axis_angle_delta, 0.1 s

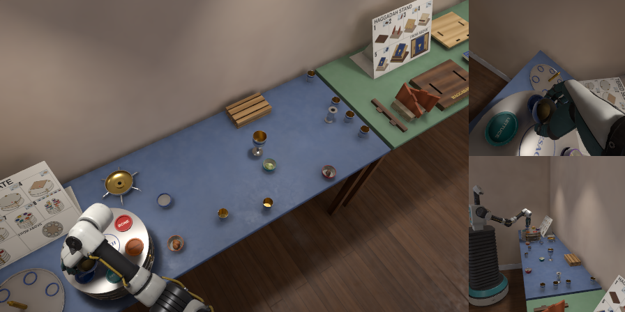R 629 -68 195, -1 -1 -100, 34 94 -1, 53, tips 16 12 124, 21 79 125, 3 80 126, -13 73 122, -27 75 109. Base. Camera 121 -127 1268, 31 -43 -85, -79 -61 2

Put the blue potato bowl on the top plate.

position: 0.3 2.4 0.1; rotation: 0.03 -0.26 0.97 3.9; gripper: 3.8; thumb: 0.0 1.8 -0.2; index: 0.0 -1.1 -0.1; middle: 0.0 -0.7 -0.1; ring: 0.0 0.0 0.0; little: 0.0 0.0 0.0
base: 0.0 0.0 0.0
